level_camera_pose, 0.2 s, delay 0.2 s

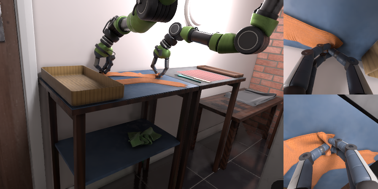R 119 222 1039, 2 100 -1, 95 -2 -32, 0, tips 0 -11 145, 12 1 146, -12 3 146. L -180 220 993, -7 93 37, -79 18 -59, 0, tips 0 3 145, 12 -8 147, -12 -1 146. Base. Camera 1026, 3 32 95, 100 -9 0
R530556510502600499595498468000t500500500i500500500m500500500 L455555498493593537421518441000t500500500i500500500m500500500 B500500500

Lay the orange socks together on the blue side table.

R531543508502600499595498468000t500521490i500484491m500484492 L456543497487593533421510440000t500481488i500520491m500514492
